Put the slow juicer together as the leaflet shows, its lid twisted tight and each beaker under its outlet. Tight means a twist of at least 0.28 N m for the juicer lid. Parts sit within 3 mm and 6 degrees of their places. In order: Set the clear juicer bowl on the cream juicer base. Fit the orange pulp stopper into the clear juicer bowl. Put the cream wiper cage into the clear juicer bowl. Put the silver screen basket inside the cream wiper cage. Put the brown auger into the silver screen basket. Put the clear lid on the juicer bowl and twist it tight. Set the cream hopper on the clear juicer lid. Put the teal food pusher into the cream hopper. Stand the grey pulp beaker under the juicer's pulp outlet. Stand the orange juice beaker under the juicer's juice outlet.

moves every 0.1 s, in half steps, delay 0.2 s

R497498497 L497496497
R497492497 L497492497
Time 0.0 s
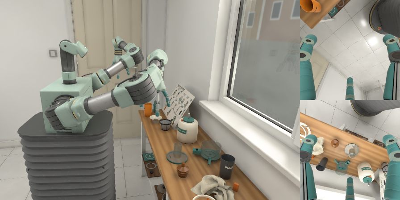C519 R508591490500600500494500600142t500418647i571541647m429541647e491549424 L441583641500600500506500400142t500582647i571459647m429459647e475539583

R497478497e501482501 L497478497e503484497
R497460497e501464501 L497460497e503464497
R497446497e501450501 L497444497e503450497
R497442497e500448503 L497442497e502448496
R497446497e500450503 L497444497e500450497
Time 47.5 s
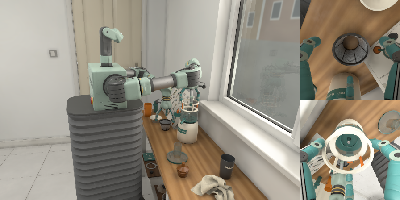C519 R567612574500600500410500457106t500434647i551528647m448528647e550556506 L532661614500600500519500598133t500575647i565463646m435463646e479584658

R497544497
R497532497
R497516497
hold
hold
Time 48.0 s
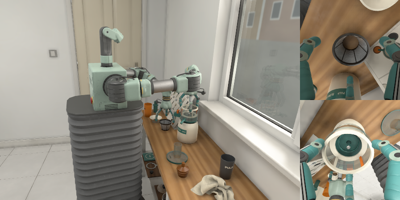C519 R567622574500600500410500457106t500434647i551528647m448528647e551562505 L532661614500600500519500598133t500575647i565463646m435463646e479584658

hold
R500498497t500506501i492495500m508495500 L497508500t500490500i492505500m508505500
Rt500499500i500500501m500500501 L499520501t500487500i489506500m511506500
Rt500499500i501501500m499501500 L499528501t500488500i489506500m511506500
Rt500498500i502501500m498501500 L499524499i489506500m511506500
Rt500497500i503502500m497502500 L496516498t500497500i489506500m511506500
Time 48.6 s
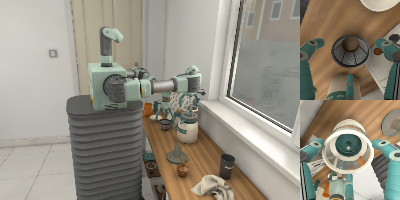C519 R567622574500600500410500457109t500433647i553528647m446528647e551563505 L532664614500600500519500598114t500565647i556467646m444467646e479585658

Rt500494500i508505500m493504500 L499508499t500496500i489506500m511506500
Rt500497500i507505500m494505500 Lt500494499i495503500m501500500
Rt500500499 Lt500492499i500500501m498499500
Ri501502499m499503499 Lt500502500i498501500m502501500
Rt500502499 Lt500499501i491506500m510506500
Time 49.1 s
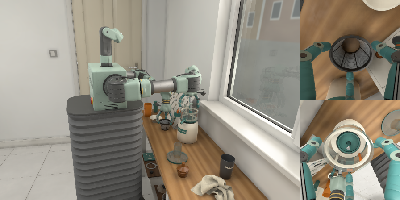C519 R567622574500600500410500457123t500427647i560533647m440533647e551563505 L532667615500600500519500598093t500557646i545474646m453473646e479588657

Rt500501500 Lt500494501i483510498m518510499
Lt500487500i480511497m520511497
Li481509497
R496490493t500509500i493496500m508496500 L499486499
R493476484t500512500i489494500m511494500 L499464499
R490464460t500511500i489494500m511494500 L499432499
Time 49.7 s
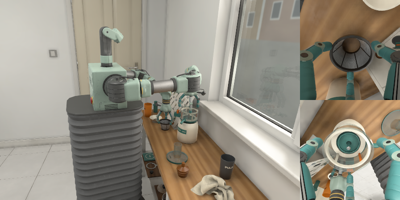C519 R567622574500600500410500457123t500430647i560534647m440535646e551563505 L532667615500600500519500598090t500557647i544476647m455475647e479588657

R482464426t500507500i490494500m511494500 L499404496
R476470396500498500500t500504500i489494500m511494500 L499384493
R471480382t500504500i489494500m511494500e509498387 L502376490
R471488376t500506500i490494500m510494500e502504383 L506374489
R469498375499498501500t500508500i490494500m510494500e495508381 L510374488
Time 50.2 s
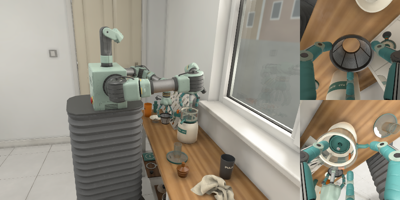C519 R565616563500600500410500456091t500443647i546526647m455526646e552559492 L532651615500600500519500598090t500557647i544476647m455475647e479578659

R471506376t500509500i490494500m510494500e488510385 L515376481
R469510378499498501500t500512500i491495500m508495500 L522378474
R471520379499498501500t500512500i495498500m504497500 L529388461
R469528380t500512500i497498500m503498500 L542396449
R472538383499496501500t500501499i496498499m503498499 L554412435
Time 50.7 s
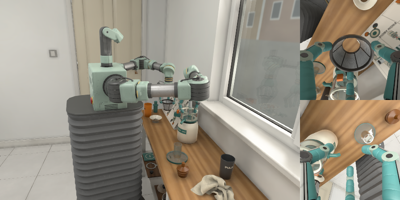C519 R558616533500600500411500455061t500455647i531518647m469518647e551560463 L535622611500600500519500598090t500557647i544476647m455475647e482561657

R472548386t500504499i491495498m509495498 L566432424
R473556390t500502500i498499500m501499500 L572454416
R473564396500498500500t500508499i495497498m506497498 L576472412
R474572403t500501501i505502501m496502501 L577488410
R476580410500496500500t500501501 L576498412
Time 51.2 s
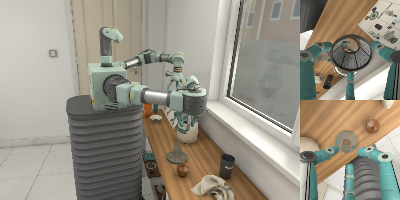C519 R552627505500600500412500453043t500465646i523514646m476514645e540566436 L549603595500600500519500598090t500557647i544476647m455475647e495548641

R478588422 L566510424
R481594430 L550520442
R483588447 L529530467
R487572466 L512540486
R492548483 L500536500
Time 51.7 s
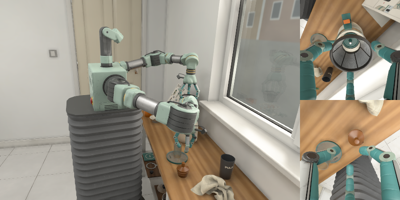C519 R547647484500600500413500451047t500468647i528515646m473516646e526575418 L566604576499600500519500598090t500557647i544476647m455475647e509548617

R497522494499500499500
hold
hold
R497496500
hold
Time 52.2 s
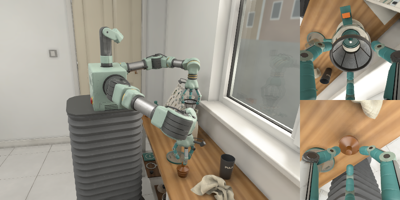C519 R546658479500600500413500451047t500468647i528515646m473516646e523579416 L568611574500600500519500598090t500557647i544476647m455475647e511553616

hold
R498496504 L496498504
R497496506
R497496506 Li481508497
hold
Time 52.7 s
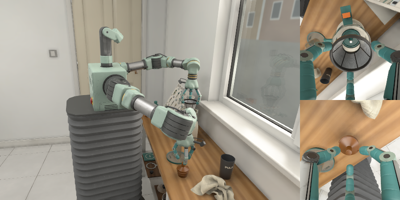C519 R546658479500600500413500451047t500468647i528515646m473516646e523579416 L568611574500600500519500598090t500557647i544476647m455475647e511553616

hold
hold
L496506501
L494514500
L494520500
L494522500
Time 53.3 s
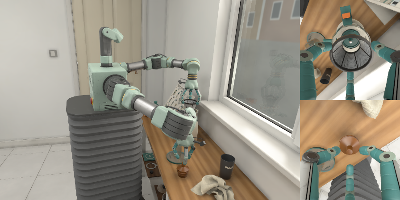C519 R546658480500600500413500451047t500468647i528515646m473516646e523579416 L568612574500600500519500598090t500557647i544476647m455475647e511553616

L496526501
L497526500
L497522500
L497518500
L497516503
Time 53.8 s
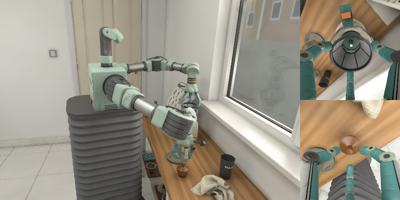C519 R546658480500600500413500451047t500468647i528515646m473516646e523579416 L568618574500600500518500598090t500557647i544476647m455475647e511557617

L497516503
L496510501
hold
L496498501
hold
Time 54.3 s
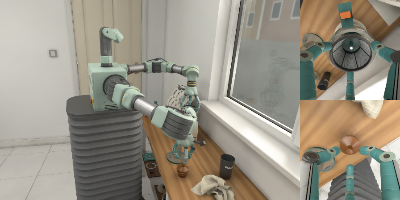C519 R546658480500600500413500451047t500468647i528515646m473516646e523579416 L568622574500600500519500598090t500557647i544476647m455475647e511560617

hold
R497512503t500506499i496498500m504498500 Lt500494500i490504499m509505499
R497526503 Lt500499500i500500501m500500501
R497534503t500506500i496498500 Lt500502500i501499500m499499500
R497530503t500504500i496498500m504498500 Lt500503500i502499500m498499500
R499520501t500504500i496498500m504498500 Lt500504500i503499500m498499500
R499510501t500505500i496498500m504498500 Lt500506500i509495500m493495500
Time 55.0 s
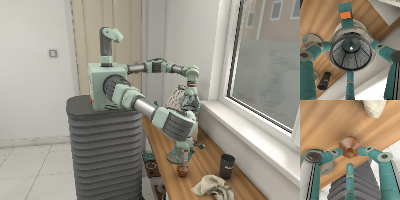C519 R546663480500600500413500451038t500474646i524513646m476514646e524581417 L568622574500600500519500598094t500559647i546475647m453474647e511560617

R499502501t500504500i496498500m504498500 Lt500503500i508495500
Rt500504500i496498500m504498500 Lt500500499i509494499
Rt500505500i496498500m504498500 Lt500499500i504497499
Ri496498500m504498500 Lt500499500i501499500
Rt500505500i496498500m504498500 Li499500500
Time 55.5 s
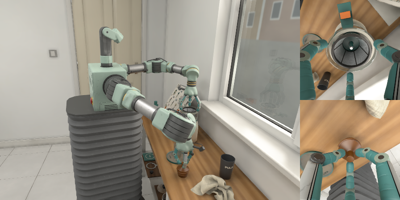C519 R546665480500600500413500451025t500480646i518511647m482511646e524582418 L568622574500600500519500598108t500563647i554470647m447469647e511560617

Rt500505500i496498500m504497500
Rt500502500i496497500m504497500
Rt500499500i498499500m504497500
Rt500503498i496497498m503498498
R497488503500498500500t500509495i490494494m509495494 L496490504
R500470506t500513494i486492492m513493492 L494476511
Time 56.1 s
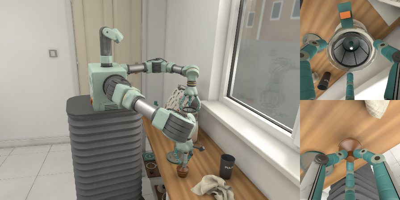C519 R546665480500600500413500451015t500485647i514508647m486508647e524582418 L568622574500600500519500598108t500562647i554469647m446469647e511560617

R502442520t500510496i489494494m510494494 L486466532
R506418538i489494494 L474468563
R510402557500498500500t500509496i488493493m511493494e540464536 L466472590
R512396571500496500500t500511495i486492492m512492493 L460476606
R515396577500496500500t500512494i484491491m514491492 L459478611
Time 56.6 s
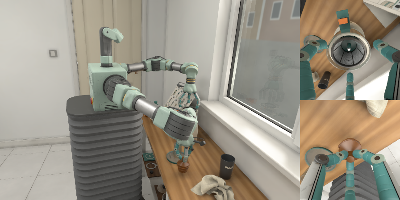C519 R547657483500600500413500450013t500487646i513508646m488508646e526579419 L566618579500600500519500598108t500562647i554469647m446469647e509557622

R515400580500496500500 L459478611
R516404581500496500500m514491491 L459478608
R517406585500496500500 L459476608
R519410590499494499500 L459478608
R520412594499494499500 L459480608
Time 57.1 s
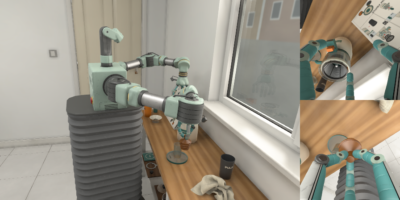C519 R551633501500600500415500448012t500487646i513507646m488508646e538570432 L557613605500600500519500598108t500562647i554469647m446469647e496553642

R520418597500494500500 L463486595
R520422600500496500500 L473494573
R523428602500496500500 L483500543
R523434605501494499500 L491500520
R525442608501494499500
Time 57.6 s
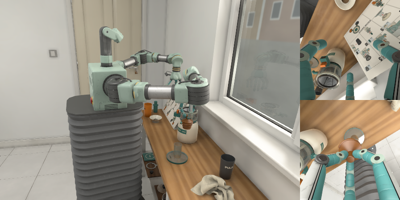C519 R556613524500600499417500444012t500487646i513507646m488508646e548558454 L549609628500600500519500598108t500562647i554469647m446469647e483551655

R524450612
R525460617499496499500
R527472618500496497500
R525488617500496497500
R525502611501496499500
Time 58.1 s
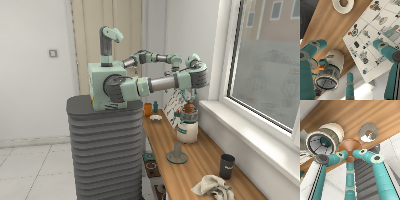C519 R562601550500600499419500441012t500487646i513507646m488508646e551548482 L548610631500600500519500598108t500562647i554469647m446469647e481551656

R519518590
R513534557
R506544524
R501548504
R499538496
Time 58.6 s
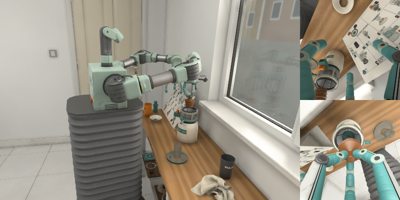C519 R568603575501600499421500439012t500487646i513507646m488508646e548549507 L548610631500600500519500598108t500562647i554469647m446469647e481551656

R499520496
hold
hold
Ri484491490m513490492
hold
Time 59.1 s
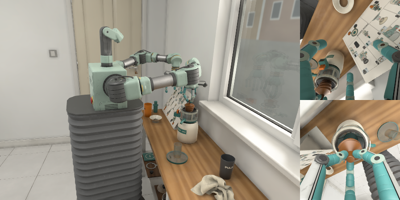C519 R568611576501600499421500439012t500487646i513507646m488508646e549554508 L548610631500600500519500598108t500562647i554469647m446469647e481551656

L499498496
R497498494 L500498494
R497498491 L500498492
hold
hold
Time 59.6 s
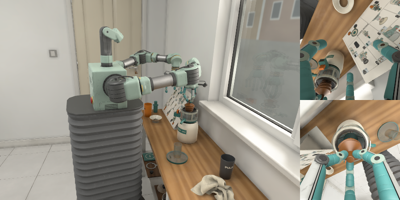C519 R568611576501600499421500439012t500487646i513507646m487507646e549554508 L548610631500600500519500598108t500562647i554469647m446469647e481551656

hold
hold
R497506497502500496500
R497512497503500494500
R496514496
R499508496
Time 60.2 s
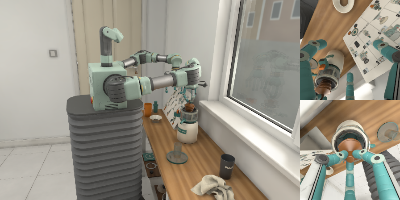C519 R568611575501600499421501439012t500487646i513507646m487507646e549554507 L548610630500600500519500598108t500562647i554469647m446469647e482551656

R497510497501498499500
R497516497
R497530497
R499540496
R499540496
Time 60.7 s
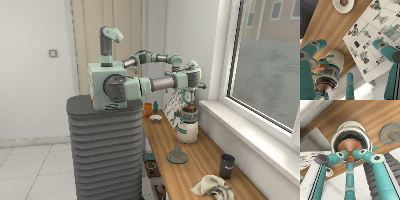C519 R568615575504600501422504438012t500487646i513507646m487507646e550557506 L548610630500600500519500598108t500562647i554469647m446469647e482551656

R497530497
R497516497
hold
R497498497
hold
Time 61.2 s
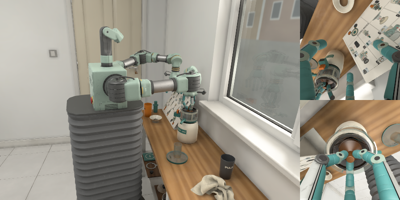C519 R568624575504600501421504438012t500487646i513507646m487507646e551562505 L548610630500600500519500598108t500562647i554469647m446469647e482551656

hold
Rt500506497i492496496m507495496
Rt500501500i499500500m501500500
Rt500499500i501501500m499501500
Rt500498500i502501500m498501500
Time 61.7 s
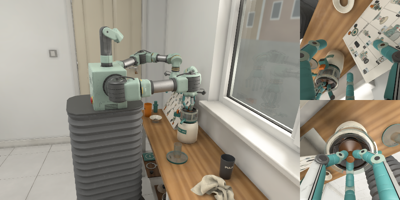C519 R568624575504600501422504438012t500487646i513507646m487507646e551562505 L548610630500600500519500598108t500562647i554469647m446469647e482551656

R497500497t500497500i503502500m497502500
Rt500491500i507504500m493504500
Rt500490499
Rt500493500
hold
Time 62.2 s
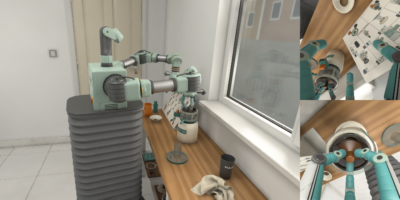C519 R568624575504600501422504438025t500480647i518510646m482510646e551563505 L548610630500600500519500598108t500562647i554469647m446469647e482551656

hold
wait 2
R499474496t500492500i507504500m492505500
R496452493t500484500i515509500m485509500
R489444474t500477500i521512500m479512500
R479454451t500481500i518510500m482510500
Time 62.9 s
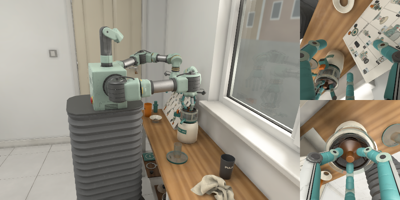C519 R568623575504600501422504438036t500473647i523513647m478513646e551562505 L548610630500600500519500598108t500562647i554469647m446469647e482551656

R465464420 L499496496
R456474398i505503500m495503500
R449492385500500503500
R448510384498500504500e503520393
R449530388
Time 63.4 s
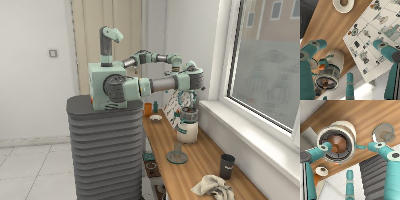C519 R563613562504600501422504438085t500449647i544525647m456525646e552555491 L548610630500600500519500598108t500562647i554469647m446469647e482551656

R453546395498498504500
R456562404
R459576413
R462590423497498503500
R469598433
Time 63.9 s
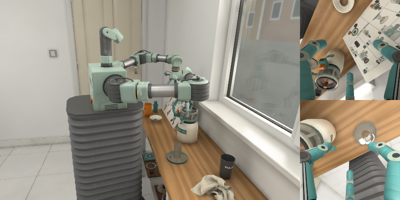C519 R552621537502600501422502437086t500449647i544525647m456525647e552562466 L548610630500600500519500598108t500562647i554469647m446469647e482551656

R475604444
R479604454500500503500
R484588468
R489566480
R495534491
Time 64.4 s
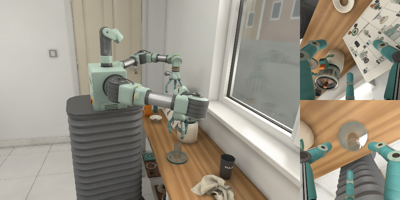C519 R545645521500600500423500437086t500449647i544525647m456525647e547577451 L548610630500600500519500598108t500562647i554469647m446469647e482551656

R497512497 L497498500
hold
hold
hold
hold
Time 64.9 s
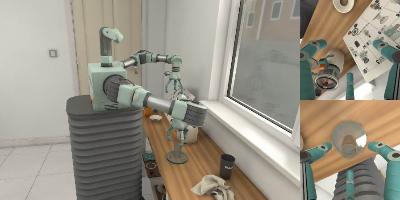C519 R544654518500600500422500437086t500449647i544525647m456525647e546582449 L548610630500600500519500598108t500562647i554469647m446469647e482551655

R499498501
R498498504
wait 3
R497516500t500504500i496498500m504498500
R497534500t500512500i490494500m511494500
R497542500i490494500
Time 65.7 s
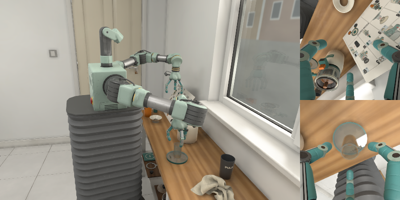C519 R544654519500600500422500437086t500449647i544525647m456525647e546583450 L548610630500600500519500598108t500562647i554469647m446469647e482551655

R497538500t500512500i489494500m510494500
R497526500t500513500i489494500m510494500
R497514500t500513500i489494500m510494500
R499504501t500513500i489494500m510494500
Rt500502499i498499499m502499499
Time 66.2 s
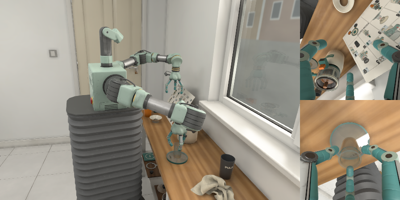C519 R543663519500600500422500437052t500467647i530517647m470517647e545588451 L548610630500600500519500598108t500562647i554469647m446469647e482551655

Rt500510495i486492493m512493494
Rt500520490i473484485m524485487
Rt500528486i466480479m532481480
Ri468480480m532482481
Rt500526487
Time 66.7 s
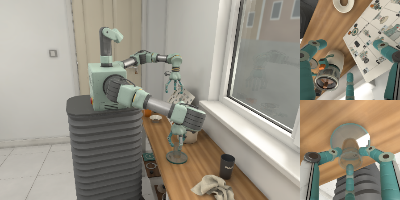C519 R543664519500600500422500437042t500472646i526515646m474514646e545588451 L548610630500600500519500598108t500562647i554469647m446469647e482551655

R499484499 L489510503t500509500i507496500m492495500
R497462500 L477530511500498500500t500516500i514491500m485491500
R496432504 L463558519500496500500i513492500
R491402511 L448580527500494500500t500509499
R487382518 L440592529500492500500t500503500
R485376528 L437596532500490500500
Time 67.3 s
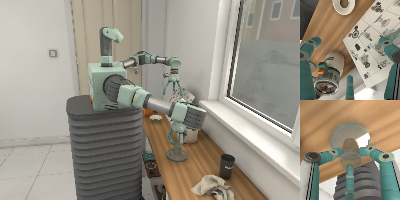C519 R543658519500600500422500437041t500473646i525515646m474515646e546585451 L545615632500600500517500598137t500576647i566462647m433462647e479555658

R486376535 L436598531500490500500
R492378541 L437598532500490500500
R496380548 L438598531500490500500
R500384555 L438596531500488500500
R508390564 L440596529500490500500
